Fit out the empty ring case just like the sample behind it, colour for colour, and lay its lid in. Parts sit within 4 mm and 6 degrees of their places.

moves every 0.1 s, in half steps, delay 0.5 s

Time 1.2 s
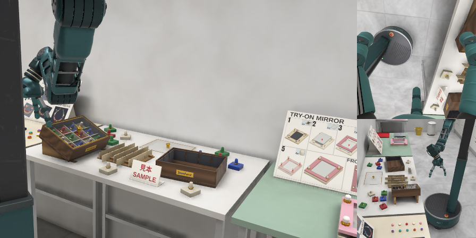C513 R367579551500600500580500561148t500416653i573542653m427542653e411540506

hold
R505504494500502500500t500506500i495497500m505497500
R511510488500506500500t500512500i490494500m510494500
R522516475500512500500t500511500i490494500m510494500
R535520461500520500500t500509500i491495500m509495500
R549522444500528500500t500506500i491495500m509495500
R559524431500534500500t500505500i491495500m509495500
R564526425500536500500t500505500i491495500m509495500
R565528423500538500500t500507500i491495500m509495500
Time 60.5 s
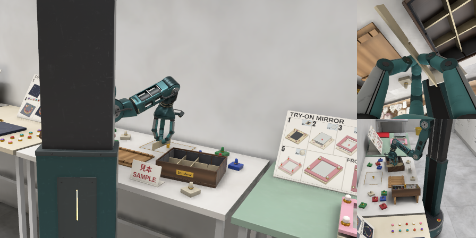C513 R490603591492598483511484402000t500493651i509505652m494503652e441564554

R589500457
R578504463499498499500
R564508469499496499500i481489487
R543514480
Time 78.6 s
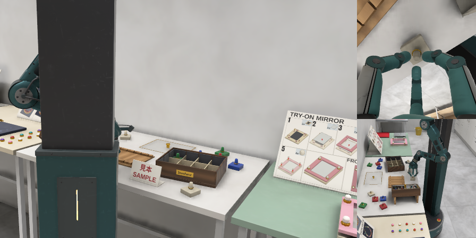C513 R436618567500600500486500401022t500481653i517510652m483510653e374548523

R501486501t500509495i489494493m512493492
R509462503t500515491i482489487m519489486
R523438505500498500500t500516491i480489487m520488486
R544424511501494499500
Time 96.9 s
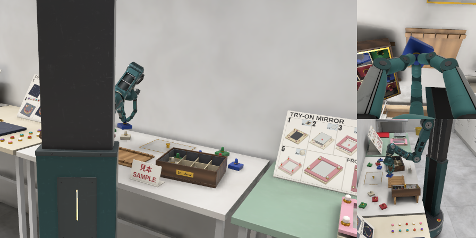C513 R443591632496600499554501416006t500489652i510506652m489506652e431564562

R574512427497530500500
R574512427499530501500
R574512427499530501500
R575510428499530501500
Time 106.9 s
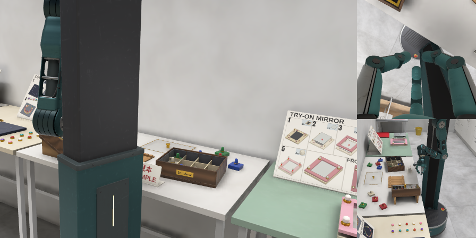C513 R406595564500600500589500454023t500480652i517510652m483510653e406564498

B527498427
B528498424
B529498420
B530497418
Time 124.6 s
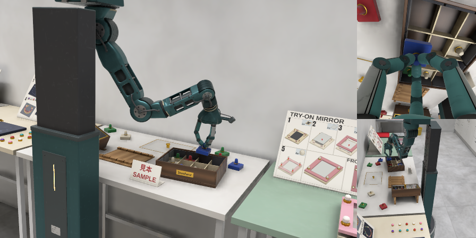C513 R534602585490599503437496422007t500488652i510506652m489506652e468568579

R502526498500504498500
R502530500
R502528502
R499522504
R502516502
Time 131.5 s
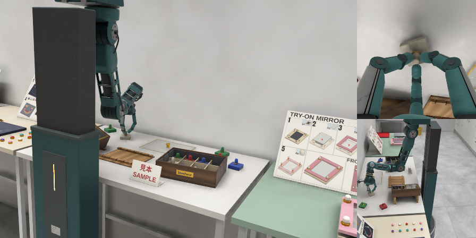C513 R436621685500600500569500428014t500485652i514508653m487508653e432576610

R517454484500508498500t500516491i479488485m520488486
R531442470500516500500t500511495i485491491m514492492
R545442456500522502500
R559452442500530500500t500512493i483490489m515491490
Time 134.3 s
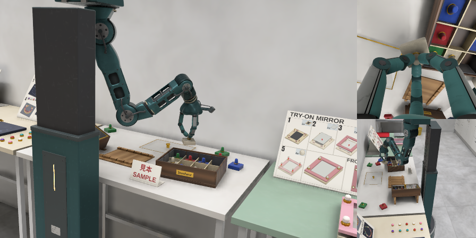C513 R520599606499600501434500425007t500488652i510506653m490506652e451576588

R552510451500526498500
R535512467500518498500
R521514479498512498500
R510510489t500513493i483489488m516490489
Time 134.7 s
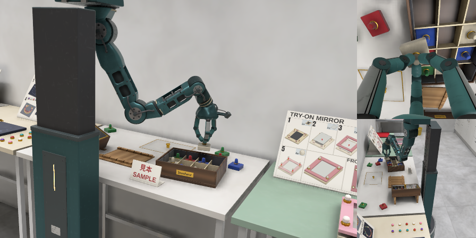C513 R534599592499600500417499444007t500488652i510506653m490506652e461572584

R502504498t500510495i486491491m513492492
Ri486491491m513492492
Ri486491491m513492492
Ri486490491m513492492
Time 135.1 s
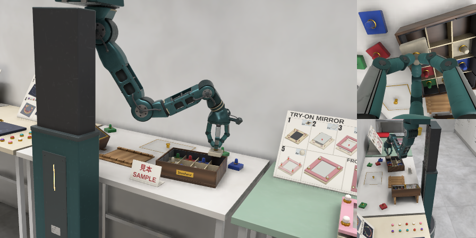C513 R546602581499600501408500462007t500488652i510506653m490506652e469568581

hold
R500506500500502500500
R500520500498502500500
R502530500496502499500
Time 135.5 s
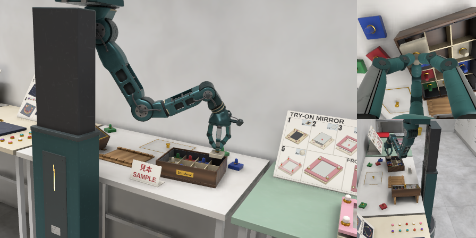C513 R547603580500600500407500463007t500488652i510506653m490506652e469568580

R504530503
R506524503
R504518503
R502512500i486490491m513492492
R500508500i486490491m513492492
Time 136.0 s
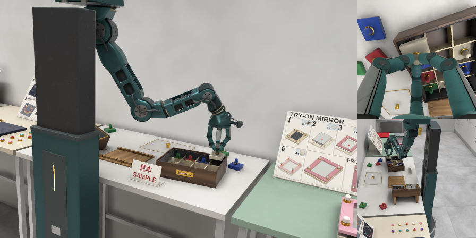C513 R547605580500600499407500464007t500488652i510506653m490506652e468568581

R500506500i486490491m513492492
R500508500i486490491m513491492
R500512500500500498500i486490491
R498516500501500496500i486490491m513491492
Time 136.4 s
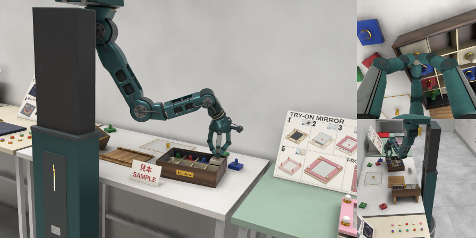C513 R548611581500600498407499464007t500488652i510506653m490506652e467568581

R496518499499500494500i486490491m513491492
R496518499499500494500i486490491m513491492
R496516499499500496500i486490491m513491492
R498516500i486490491m513491492
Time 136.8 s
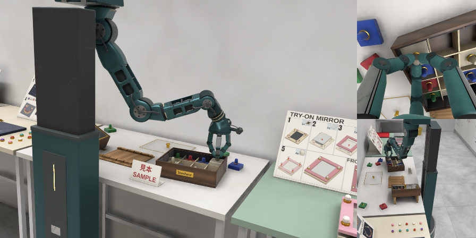C513 R548612581500600498407500464007t500488652i510506653m490506652e467569581

R500512500i486490491m513491492
Ri486490491m513491492
Ri486490491m513491492
Ri486490491m513491492
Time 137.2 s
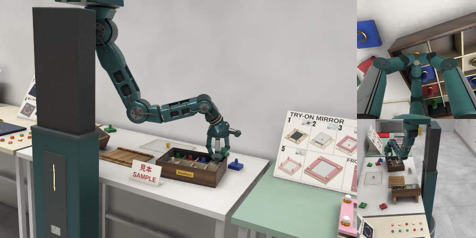C513 R547616580504600498407503464007t500488652i510506653m490506652e464570582

Ri486490491m513491492
Rt500505497i493495495m507496496
R500498500t500501500i499500500m501500500
Rt500499500i501500500m499500500
R500496500t500498500i501501500m499501500
R500492500t500498499i501501499m498501499
R500482500t500498499i502501499m498501499
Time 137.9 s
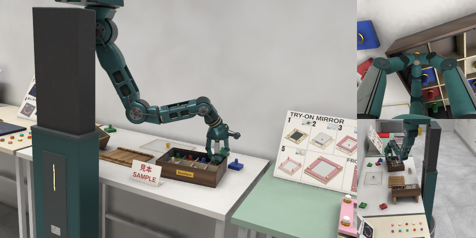C513 R547618580505600498407503464007t500488652i510506653m490506652e463571582

R504466503t500494500i506503500m495503500
R509444507500502500500t500495500i505503500
R522444515t500497501
R539462526502504502500m498501500
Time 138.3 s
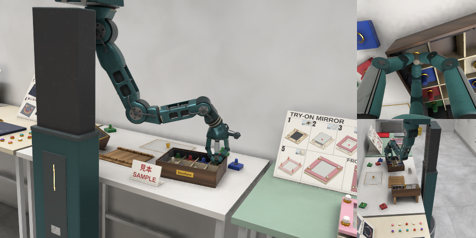C513 R547618580504600497407503464011t500486652i512507653m488507653e463571582

R557490539501506504500
R573512552503508505500
R577532552503508505500t500499500
R570548547502508502500
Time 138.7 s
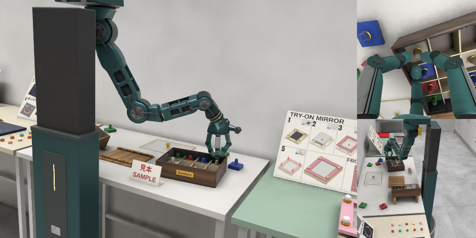C513 R548612581505600497407503464019t500482652i515509653m485509652e465570582

R551550536502506500500
R531536523
R515520510500502498500
hold
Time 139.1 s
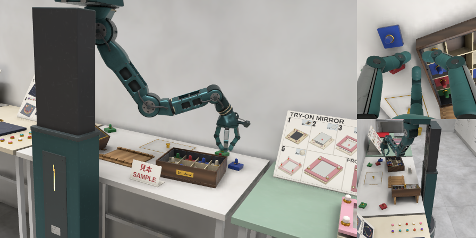C513 R557606587503600498405502468023t500480653i518510652m483510652e477563585

hold
R500500500
hold
R500508500t500505500i496497500m504498500
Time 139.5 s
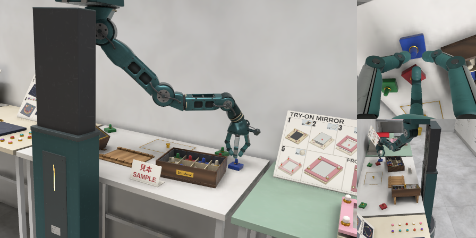C513 R570615596499600500404499472024t500479653i518510652m482510652e488552588

R500520498
R500524498t500505500i496497500m504498500
R500514500t500505500i495497500m504498500
R500506500t500505500i495497500m504498500
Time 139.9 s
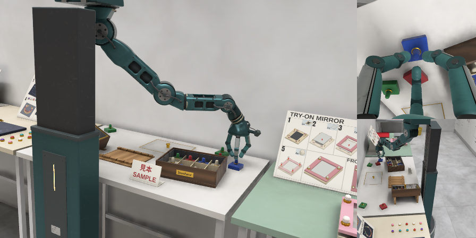C513 R571617597500600500404500473024t500479653i518510652m482510652e489551589

Rt500505500i495497500m504498500
R500498500t500501500i499500500m505497500
R500492500t500506497i492495495m507496496
R500474500t500512493i484491490m514492491
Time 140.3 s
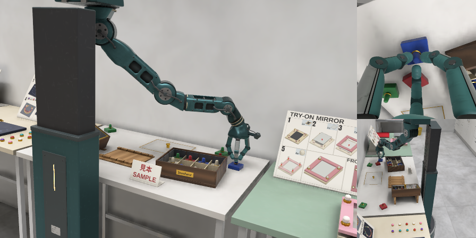C513 R571620597500600500404500473016t500484653i514508653m486508652e489551589

R498448500t500513493i484491490m514492490
R495428495
R486418486500498502500m514492491
R472426473497494504500t500513493i483490489m516491490
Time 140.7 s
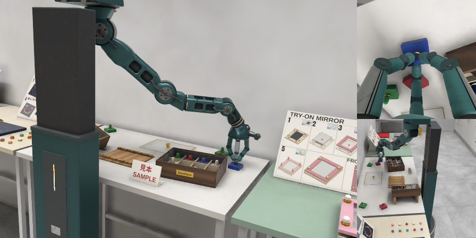C513 R571621597500600500404500473010t500487654i511507654m488507653e489550589

R460440459497490504500t500515492i481489487m518490488
R447462448495488505500t500516491i480488486m519489487
R437480436493488505500
R432498431493486505500
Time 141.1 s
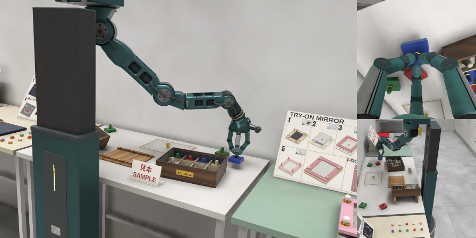C513 R571611597501600500404501473007t500488652i510506652m489506652e488553588

R430508431493486505500
R435514436493486505500
R446516445495488503500
R460518459497492504500
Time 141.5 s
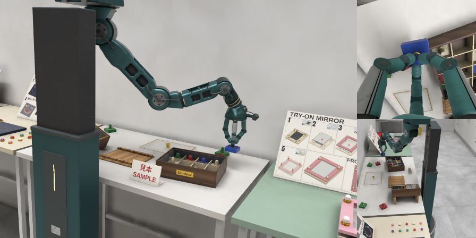C513 R563598589499600498406498467007t500489652i510506652m490506652e483557585

R476516474497496504500t500511494i486492491m513492492
R486512486498498502500
R495506495
hold
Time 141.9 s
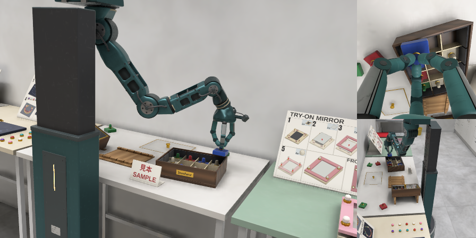C513 R549599574497600492409494458007t500489652i510506652m490506652e473565579

hold
R500514500500498500500
R500528498498498498500
R500532498
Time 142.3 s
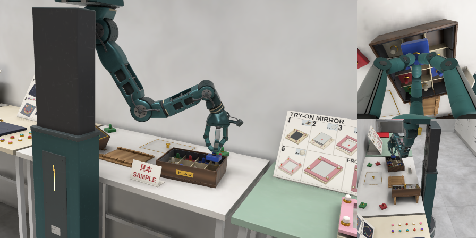C513 R542602568496599491411492455007t500489652i510506652m489506652e469567577

R502528498
R504522499
R502518498
R504510503
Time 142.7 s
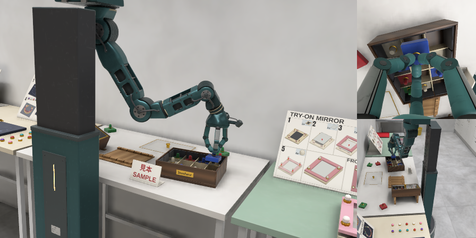C513 R542603568496599490411492454007t500489652i510506652m489506652e468568577

R501506506
R501506504502500498500
R500510500505500497500
R497516495509500495500
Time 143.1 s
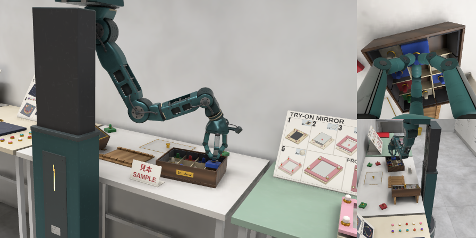C513 R543609567497599490412493454007t500489652i510506652m489506652e466569577

R495520491513500496500
R495522491513500496500
R497522495509500495500
R498518500
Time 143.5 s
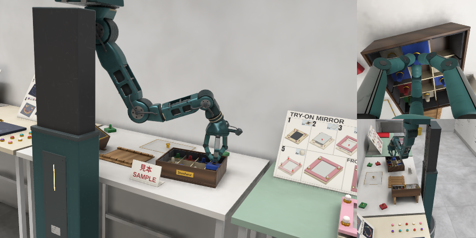C513 R543611568497599490412493454007t500489652i510506652m489506652e466569577

R498514500
R500508500
hold
Rt500513493i484490490m515491490
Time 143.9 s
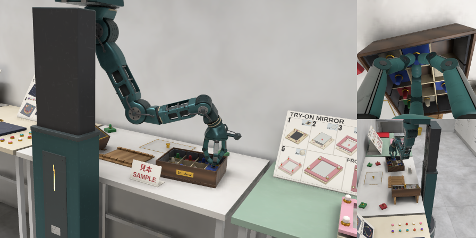C513 R542615567500600498411499454007t500489652i510506652m489506652e464570575

Rt500514493i483489489m517490489
Rt500511494i486491491m514492491
Rt500504498i495497497m505497497
R498500500t500499500i501500500m499500500
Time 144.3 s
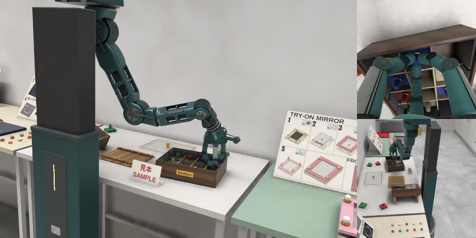C513 R542618567502600500411502454007t500489652i510506652m489506652e463570575

Rt500499500i501501500m499501500
R500498500t500498500i501501500m498501500
R500488500t500498500i502501500m498501500
R498476502t500494500i505503500m495503500
R495458505500498500500t500494500i505503500
R490446513500494500500
R478450525500488500500
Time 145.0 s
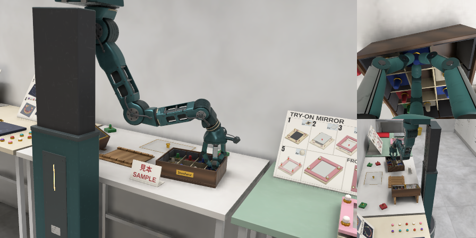C513 R542618566502600500411501454011t500487653i512507652m488507652e462571575

R461466541500480502500
R446478561500472502500
R436486573500468502500
R431492579502464502500
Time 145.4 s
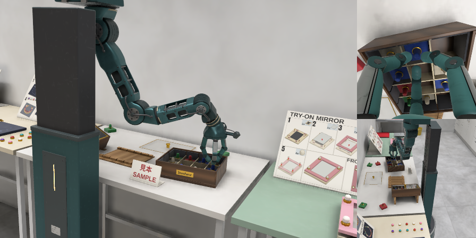C513 R541611567502600499412502453021t500481653i516509652m484509652e463570575

R429498578502464502500
R429500580502464500500
R429502580500464500500
R429504580500462502500
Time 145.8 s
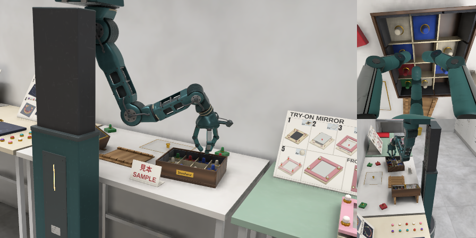C513 R534605575502600499419501441023t500480653i517510652m483510652e459572578

R429506578502462502500
R429506580502464502500
R429506580502464502500
R429506578502464502500
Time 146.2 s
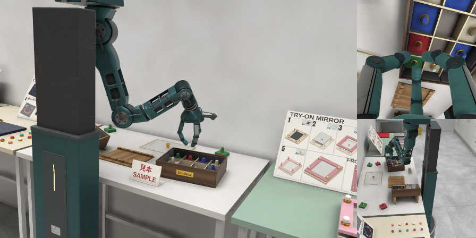C513 R518604594502600500440501420023t500480653i517510652m483510652e449576583

R429506580502464500500
R429506580500464500500
R431506581500464502500
R431506581502464502500
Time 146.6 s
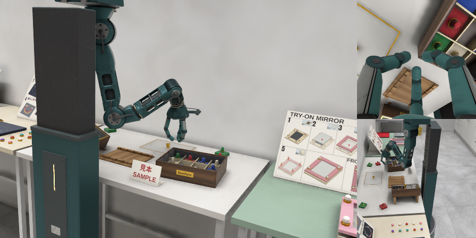C513 R502605611501600500463500407023t500480653i517510652m483510652e439579587

R431508581502464502500
R429508580502462502500
R429506580502462500500
R429506580502464500500
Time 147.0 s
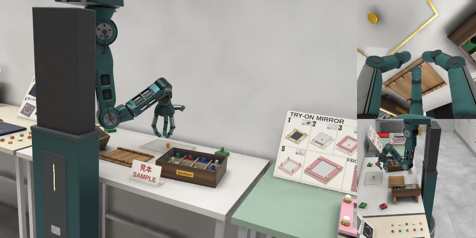C513 R487606628501600500489500401023t500480653i517510652m483510652e432579588

R431506581502464502500
R431506583502464502500
R431506583502464502500
R431506583502464502500
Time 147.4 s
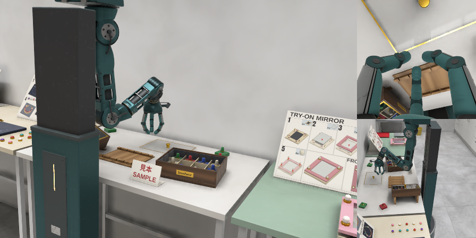C513 R472608645501600500517500401023t500480653i517510652m483510652e430580589

R431506581502464500500
R429506580502464500500
R431506583502464502500
R431506583502464502500
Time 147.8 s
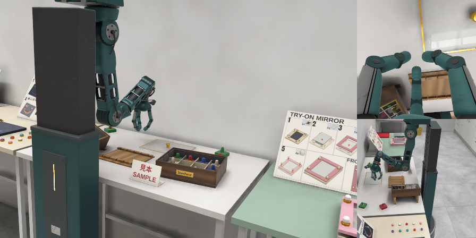C513 R459609660501600500539500408023t500480653i517510652m483510652e431579595

R431508583502464502500
R431508583502464500500
R431506581502464500500
R429508580500464502500
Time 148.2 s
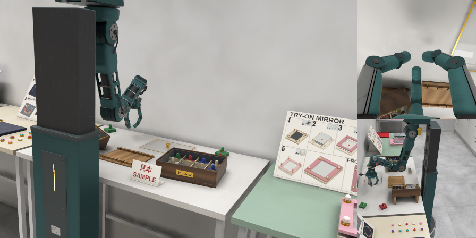C513 R444610677501600500563499422023t500480653i517510652m483510652e433577606

R431508579500464502500
R441510570502468500500
R451512557502474500500
R466514539502482500500
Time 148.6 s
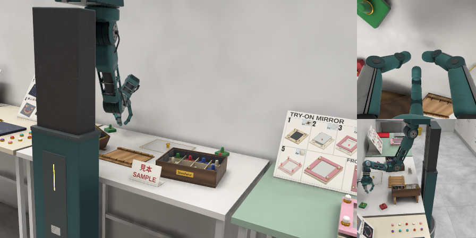C513 R427612696501600500583499444023t500480653i517510652m483510652e432572621

R480514523502490502500
R492510511
R499502504
hold
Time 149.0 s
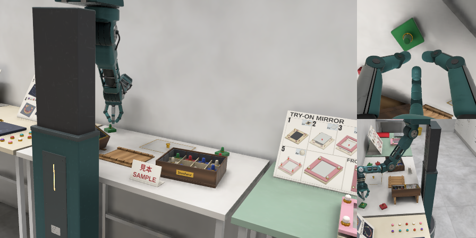C513 R413615711501600499594499466023t500480653i517510652m483510652e428561638

hold
R500514500t500503500i498499500m502499500
R500526500t500505500i496497500m504498500
R500520500t500505500
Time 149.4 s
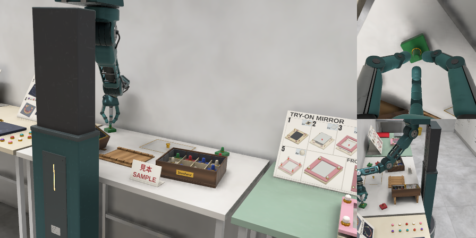C513 R409617716500600500596500473023t500480653i517510652m483510652e426555645

R500508500t500505500i495497500m504498500
R500502500t500505500i495497500m504498500
Rt500505500i495497500m504498500
R500496500t500501500i499500500m504498500
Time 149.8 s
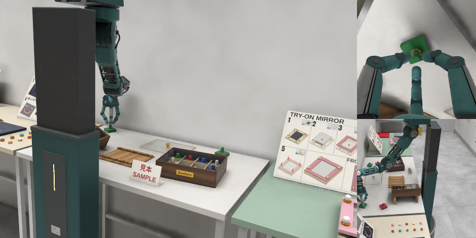C513 R409618716500600500596500473023t500480653i517510652m483510652e426555645

R500488498t500503498i495497497m504498498
R505470493500502498500t500510495i487493492m511494493
R515454484500508498500t500513493i484491490m514492491
R527446468500516500500
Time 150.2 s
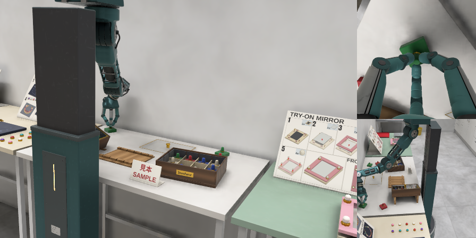C513 R409621716500600500596500473010t500487653i512507653m488507652e426555646

R538446451500522500500t500513493i483490489m515491490
R550452435500528500500t500514492i482489488m517490489
R558462424498534500500t500515491i480488486m519489487
R563472419498538500500
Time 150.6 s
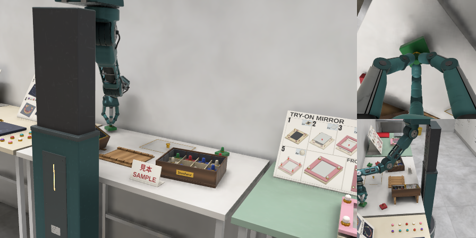C513 R410616715500600500596500471008t500488652i511506652m489506652e426556645

R565480417498538500500t500515492i480488487
R565486417498538500500
R565490419498538500500
R565494417498538500500
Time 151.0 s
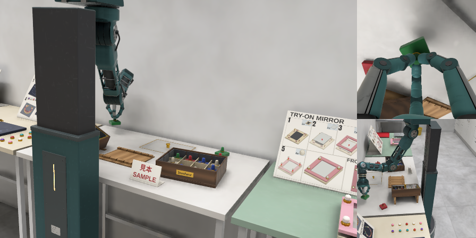C513 R419606704500600501589500455007t500489652i510506652m489506652e429564634

R565496417498538500500
R565496419498538500500
R565498419498538500500
R565500419498538500500
